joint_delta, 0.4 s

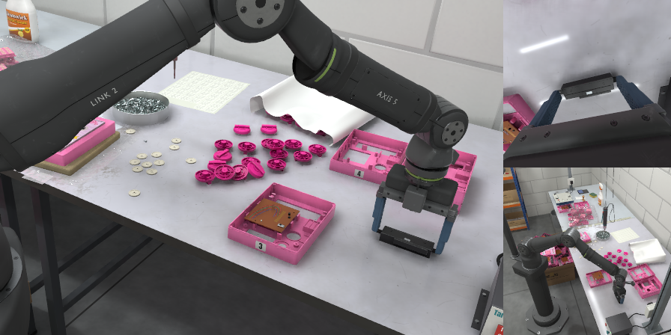R joints -5 68 49 0 63 -40, 738 58 775, 0 0 -100, 71 -71 0, 105. Camera 199 -626 1364, 28 82 -50, 96 -28 8

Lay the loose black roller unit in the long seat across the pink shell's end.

R500498500500502500452
